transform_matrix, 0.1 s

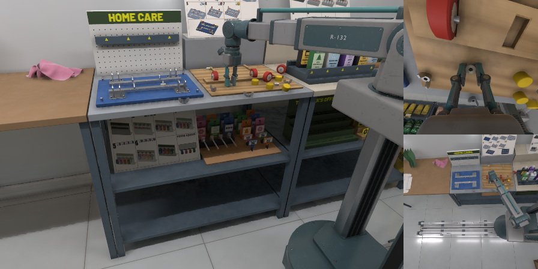R 319 -571 824, 0 0 -100, -97 -26 0, 21. Base. Camera 744 518 1202, -23 -84 -49, -97 25 1
matrix: 0.261 -0.965 -0.005 0.319 -0.965 -0.261 0.001 -0.571 -0.002 0.005 -1.000 0.824; gripper: 0.021
base: 0.000 0.000 0.000

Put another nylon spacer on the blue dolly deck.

matrix: 0.287 -0.958 -0.005 0.329 -0.958 -0.287 0.001 -0.574 -0.002 0.005 -1.000 0.860; gripper: 0.000
